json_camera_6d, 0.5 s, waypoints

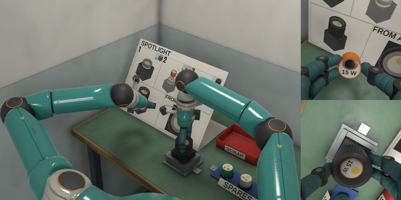R 111 140 1267, 0 83 56, 20 -55 81, 50, tips 0 -33 145, 12 33 146, -12 34 146. L -30 17 1365, 24 14 96, 95 16 -26, 28, tips 0 23 145, 12 -22 146, -12 -22 146. Base. Camera 911, 0 -83 -55
{"right": {"position": [0.111, 0.140, 1.267], "rotation": [-0.980, -0.109, 0.169, 0.201, -0.547, 0.813], "gripper": 0.050, "thumb": [0.000, -0.033, 0.145], "index": [0.012, 0.033, 0.146], "middle": [-0.012, 0.034, 0.146]}, "left": {"position": [-0.030, 0.017, 1.365], "rotation": [0.194, -0.977, 0.092, 0.952, 0.165, -0.258], "gripper": 0.028, "thumb": [0.000, 0.023, 0.145], "index": [0.012, -0.022, 0.146], "middle": [-0.012, -0.022, 0.146]}, "base": [0.000, 0.000, 0.000]}

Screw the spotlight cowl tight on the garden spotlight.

{"right": {"position": [0.110, 0.140, 1.267], "rotation": [-0.406, -0.510, 0.759, 0.914, -0.228, 0.336], "gripper": 0.036, "thumb": [0.000, -0.004, 0.135], "index": [0.012, 0.011, 0.140], "middle": [-0.012, 0.010, 0.141]}, "left": {"position": [-0.029, 0.017, 1.365], "rotation": [0.194, -0.977, 0.093, 0.952, 0.165, -0.258], "gripper": 0.013, "thumb": [0.000, 0.011, 0.141], "index": [0.012, -0.013, 0.144], "middle": [-0.012, -0.013, 0.144]}, "base": [0.000, 0.000, 0.000]}
